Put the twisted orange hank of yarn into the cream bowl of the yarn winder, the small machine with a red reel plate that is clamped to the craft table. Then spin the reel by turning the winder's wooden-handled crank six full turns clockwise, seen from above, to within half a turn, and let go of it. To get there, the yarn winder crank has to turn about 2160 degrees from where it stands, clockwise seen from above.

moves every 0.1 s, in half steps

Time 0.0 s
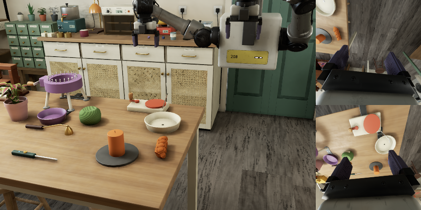C523 R481577615500600499595500470094e477538696 L572554531500600500595500470094e640524573

hold
B500497496
B500489485
B500477471
B500466457
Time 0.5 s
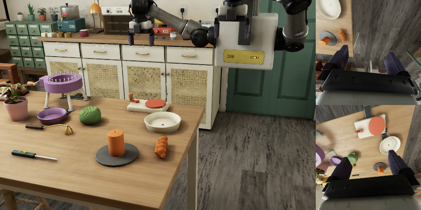C523 R472577625500600499594499465094e474538704 L558554536500600500593500464094e631524574

B501457445
B504450435
B507445430
B509443427
B512444427
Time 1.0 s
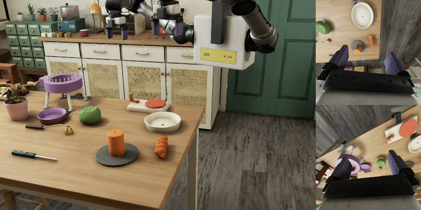C523 R437576671500600499582499442094e460538745 L498554563500600500581500442094e581524581

B515447430
B517453437
B516462446
B513471457
B509481471
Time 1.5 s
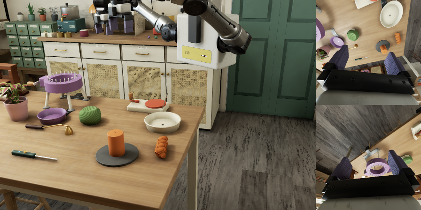C523 R416576708500600499568499427094e454538779 L453554590500600500568500427094e536524592

B505491486
hold
hold
hold
hold
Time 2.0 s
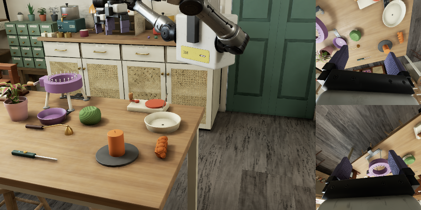C523 R416577710500600499567499426094e454538782 L451554592500600500567500426094e531524594

hold
hold
hold
L508512485500496500500
L519524469500492500500
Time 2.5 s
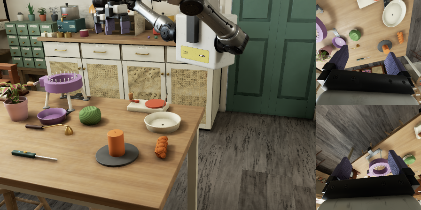C523 R415576710500600499567500426094e453538782 L452555590500600500568500427094e532524593

L530538448500488500500
L539548433500486500496
L542556424500484500500
L545556422500482500494e547510449
L545556422500482500500e546512453
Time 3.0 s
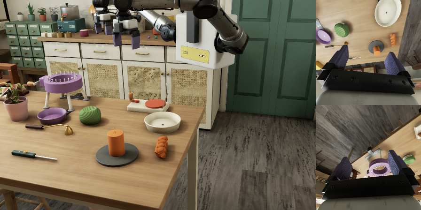C523 R415577710500600499567499426094e453538782 L463569571500600500578500438092e543526578

L544556424500482500500e544516454
L545558422500482500500e542522454
L545558422500482500497e539524458
L545558422500482500500e538534453
L545558422500482500500e538544451
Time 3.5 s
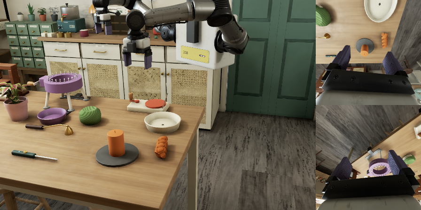C523 R415576710500600499567499426094e453538782 L475585550500600500588500452085e554533566

L544562424500482500500
L544566428500484500497
L541570432500484500500e530550462
L536574437500482500500e526554466
L534580441500482500500
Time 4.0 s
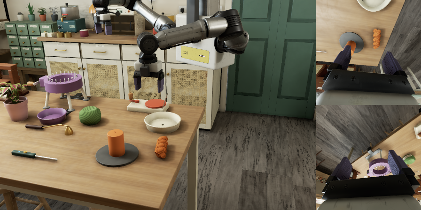C523 R415577710500600499567499426094e453538782 L486604531500600500594500467082e563546555

L531584444498482500496
L528590448498482500500e514558476
L528592454500482500500e512566476
L525592459500482500500e507558483
L520586465500484500500e500548490
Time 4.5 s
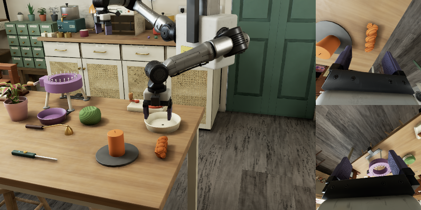C523 R415577710500600499567499426094e453538782 L493628519500600500599500483078e566561549

L514568474500488500500e497538493
L511546481500492500497e498522498
L506522489498496500497e500508500
L503506496498498500497
hold
